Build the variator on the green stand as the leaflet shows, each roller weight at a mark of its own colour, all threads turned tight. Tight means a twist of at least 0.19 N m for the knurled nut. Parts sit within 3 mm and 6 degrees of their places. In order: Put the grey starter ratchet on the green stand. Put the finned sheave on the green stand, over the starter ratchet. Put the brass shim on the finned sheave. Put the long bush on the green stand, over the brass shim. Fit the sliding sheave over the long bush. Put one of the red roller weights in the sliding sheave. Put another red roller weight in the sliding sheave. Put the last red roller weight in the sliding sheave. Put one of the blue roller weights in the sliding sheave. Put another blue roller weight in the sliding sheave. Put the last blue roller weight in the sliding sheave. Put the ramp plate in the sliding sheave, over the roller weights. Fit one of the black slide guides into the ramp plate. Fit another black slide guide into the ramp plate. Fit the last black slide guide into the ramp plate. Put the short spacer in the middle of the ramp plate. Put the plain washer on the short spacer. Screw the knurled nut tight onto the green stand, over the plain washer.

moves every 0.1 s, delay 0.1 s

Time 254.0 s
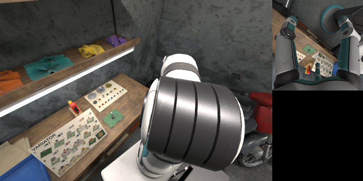C546 R537628364500600500421500439158t500410647i585472647m553573647r447573647l415472647e512529272

hold
B502498500
B508493500
B516485500
B524478499
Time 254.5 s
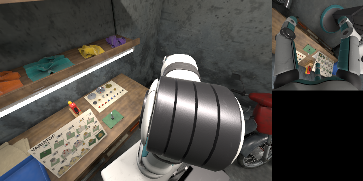C545 R537627364500600500421500439158t500410647i585472647m553573647r447573647l415472647e512529273

B531472499
B537467499
R500500501 B542462499
B545459499
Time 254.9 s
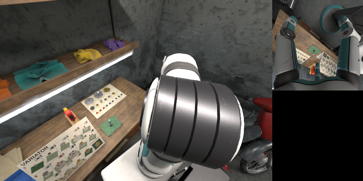C546 R537628364500600500421500439158t500410647i585472647m553573647r447573647l415472647e512529270

B547457499
B548456499
B548456499
B546458498
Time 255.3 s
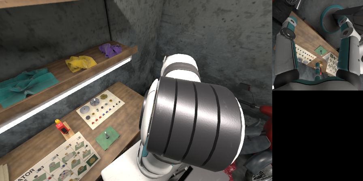C546 R537628364500600500421500439158t500410647i585472647m553573647r447573647l415472647e512529269

B543461498
B538465499
B532471500
B526477499
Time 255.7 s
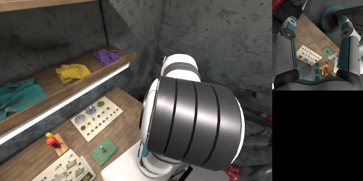C546 R537628364500600500421500439158t500410647i585472647m553573647r447573647l415472647e512529269

B519483499
B512489500
hold
hold
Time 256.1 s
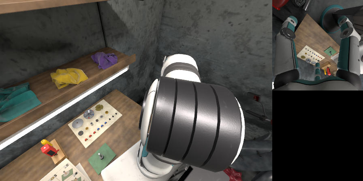C546 R537628363500600500421500439158t500410647i585472647m553573647r447573647l415472647e512529271

hold
hold
hold
hold
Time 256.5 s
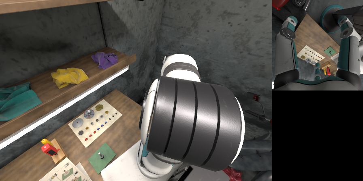C546 R537628364500600500421500439158t500410647i585472647m553573647r447573647l415472647e512529273

R500501501
R500505500e500505500
R501510500e500511499
R501514500e500516499
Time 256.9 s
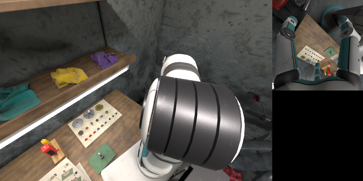C546 R537628364500600500421500439158t500410647i585472647m553573647r447573647l415472647e512529272

R500517500e500519499
R500521500e500520500
R500525500e501520502
R501524500e500520502
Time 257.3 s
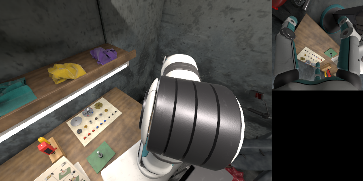C546 R537628364500600500421500439158t500410647i585472647m553573647r447573647l415472647e512528272

R501522500e500520501
R500521500e500520500
R500519500e500520500
R500519500e500520500
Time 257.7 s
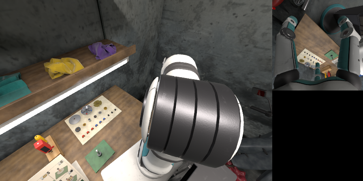C546 R537630364500600500421500439158t500410647i585472647m553573647r447573647l415472647e512528273

R500518500e500520499
R500519500e500520500
R501519500e500520500
R501520500e500520501
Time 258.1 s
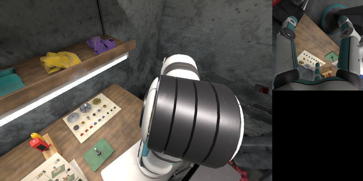C546 R537629364500600500421500439158t500410647i585472647m553573647r447573647l415472647e512528273

R500520500e500520500
R500519500e500520500
R500519500e500520500
R500518501e500520500
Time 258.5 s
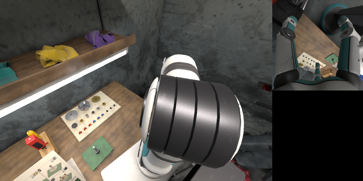C546 R537629364500600500421500439158t500410647i585472647m553573647r447573647l415472647e512528273

R500519501e500520500
R501520500e500520500
R501520500e500520500
R500520500e500520500
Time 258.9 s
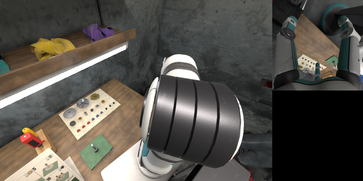C546 R537629364500600500421500439158t500410647i585472647m553573647r447573647l415472647e512528273

R500520500e500520500
R500519500e500520500
R500519500e500520500
R501520500e500520500
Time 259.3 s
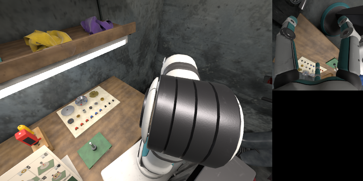C546 R537629364500600500421500439158t500410647i585472647m553573647r447573647l415472647e512528273

R501518500e500520499
R500514500e499520498
R500509500e499515498
Re500507499
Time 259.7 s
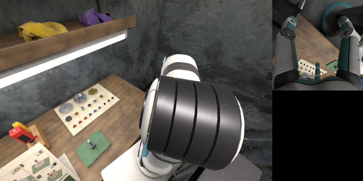C546 R537628364500600500421500439158t500410647i585472647m553573647r447573647l415472647e512528272

hold
hold
hold
hold
R498501501
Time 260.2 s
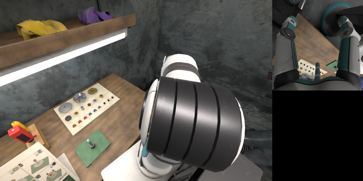C546 R537628364500600500421500439158t500410647i585472647m553573647r447573647l415472647e512529272

R485502503500499500500t500504500i496501500m498497500r502497500l504501500
R471504505500497500500t500507500i493502500m496494500r504494500l507502500
R459510506500495500500t500510500i491503500m494492500r506492500l509503500
R450516505500493500500t500510500i490503500m494491500r506492500l510503500
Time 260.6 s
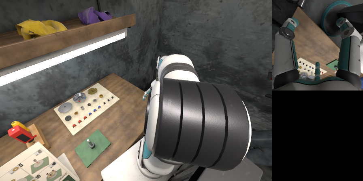C546 R528629365501600500423500437153t500415647i580474647m550568647r450568647l420474647e513529272

R447518504500492501500t500509500i490503500m494491500r506491500l510503500
R447517502500493501500t500506500i490504500m494491500r506491500l510504500
R446516500500493501500t500505500i490504500m493491500r506491500l510504500
R445514498500493501500t500505500i490504500m493491500r507491500l510504500
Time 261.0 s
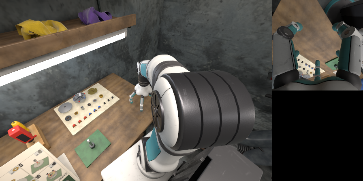C546 R505637367501600500430501429128t500426647i568478647m542558647r458558647l432478647e517529276

R445512497500493501500t500507500i490503500m493491500r507491500l510503500
R445510496500493501500t500508500i489503500m493491500r507491500l511503500
R445509495500493502500t500508500i489503500m493491500r507491500l511503500
R445509494500493502500t500508500i489503500m493491500r507491500l511503500
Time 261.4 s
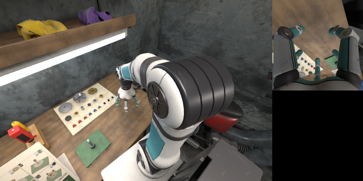C546 R480642365501600500438501421105t500434647i556482647m534547647r466547647l444482647e516528284

R445509494500493501500t500509500i489504500m493491500r507491500l511504500
R445510494500492501500t500509500i489504500m493490500r507490500l511504500
R445511495500492502500t500509500i489504500m493490500r507490500l511504500
R445511495500493502500t500510500i489504500m496494500r506491500l511504500
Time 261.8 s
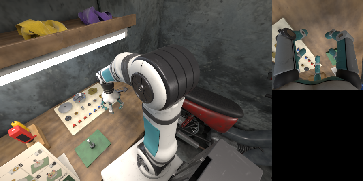C546 R455646362501600500448501415081t500445647i544486647m526536647r474537647l456486647e509529293

R446512495500493501500t500510500i494502500m497495500r503495500l506502500
R446512495500493501500t500511500i495501500m498496500r502497500l505501500
R446513495500493501500t500511500
R446513495500493501500t500504499i494502498m496495498r504495498l506502498
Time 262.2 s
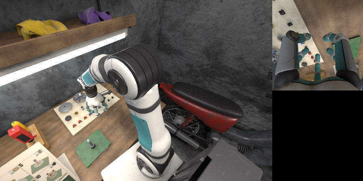C546 R431652360501600500457501410062t500457647i535489647m522530647r478530647l465488647e496533303

R446513496500493501500t500509496i485505494m491488494r509487494l515505494
R446512497500493501500t500503500i501500500m500501500r501500500l499500500
R446510497500493501500i504499501r498503501l496499501
R446508497500493502500r495507503
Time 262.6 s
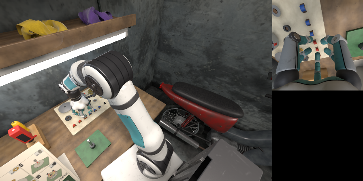C546 R406658358502600500467501406047t500465645i528491645m518524645r483524645l472491645e480540309

R446507498500493502500i504499501m502503501l496499501
R447505498500493501500
R454503498500494501500
R464501499500495501500
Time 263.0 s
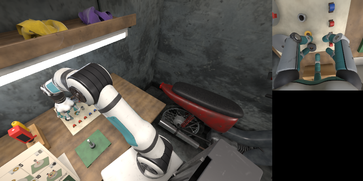C546 R382661356501600500478500403055t500464647i534489646m521529647r479529647l466489646e464551313

R481500500
hold
hold
hold
